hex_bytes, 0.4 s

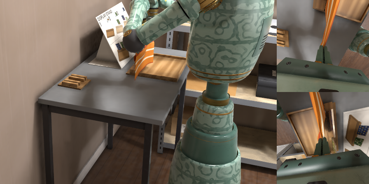R 94 620 2053, 0 100 -2, -97 1 25, 2. L 24 617 1815, -1 100 0, 97 0 -26, 2. Base. Camera 800, 2 42 91, 100 -5 0

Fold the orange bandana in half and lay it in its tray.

3868638237F77FA833FFFC7076B8317F27F7829FFF800800800
